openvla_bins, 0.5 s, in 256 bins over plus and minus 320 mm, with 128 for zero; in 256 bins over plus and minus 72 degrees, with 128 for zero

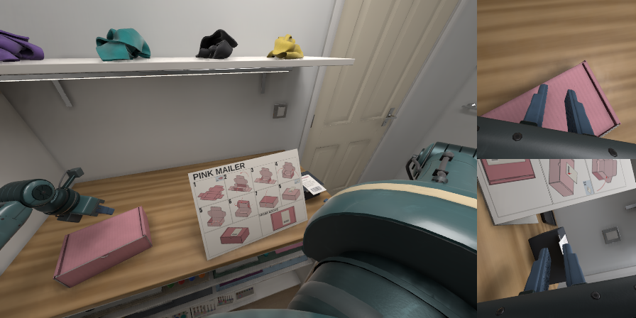R 350 181 632, -60 -37 71, 4 -90 -44, 19. L -449 173 534, 7 46 88, 99 7 -11, 26. Base. Head -37 34. Camera 586, 0 -83 -57

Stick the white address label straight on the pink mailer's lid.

136 123 135 136 132 125 44 128 128 128 128 128 128 60 128 128 128 128 128
